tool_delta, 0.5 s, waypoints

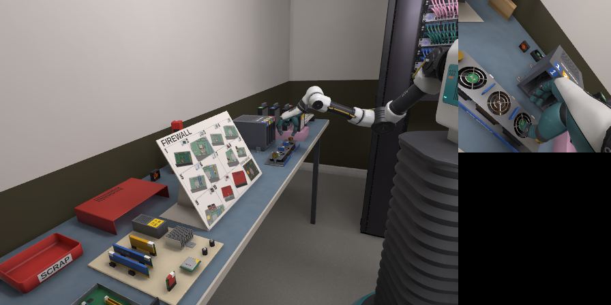R 266 383 1291, -6 99 14, -95 -10 30, 41, tips 15 18 125, 23 74 126, 6 74 125, -10 40 66, -21 39 60. Base. Camera 479, -2 34 94, 100 6 0

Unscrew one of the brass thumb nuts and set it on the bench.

R469496502509498597496t501503500i500499500m500499500r500500500l501500499 B500500500
